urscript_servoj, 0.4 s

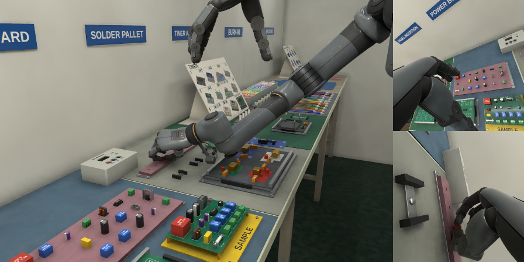R joints 34 30 -57 63 -27 -49 60, 714 -237 20, 38 -55 -74, 93 25 29, 0, tips 17 33 108, 25 54 109, 6 44 71, -13 41 62. L joints 55 64 -37 132 57 -96 68, 534 139 363, 0 0 -100, -100 0 0, 96, tips 17 13 122, 29 -106 123, 6 -107 125, -18 -107 121. Torso joints 708. Base. Camera 582 706 401, 2 -96 -30, -100 -2 -1
servoj([0.5945, 0.5293, -0.9971, 1.0974, -0.4696, -0.8523, 1.0430]) # right
rq_move(255) # right
set_thumb([0.017, 0.033, 0.108]) # right
set_index([0.025, 0.054, 0.109]) # right
set_middle([0.006, 0.044, 0.071]) # right
set_ring([-0.013, 0.041, 0.062]) # right
servoj([0.9527, 1.1105, -0.6479, 2.2966, 0.9926, -1.6685, 1.1864]) # left
rq_move(0) # left
set_thumb([0.017, 0.013, 0.122]) # left
set_index([0.029, -0.106, 0.123]) # left
set_middle([0.006, -0.107, 0.125]) # left
set_ring([-0.018, -0.107, 0.121]) # left
set_torso([0.708])
set_base([0.000, 0.000, 0.0000])

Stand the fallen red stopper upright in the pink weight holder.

rq_move(245) # right
set_thumb([0.018, 0.030, 0.108]) # right
set_index([0.025, 0.058, 0.110]) # right
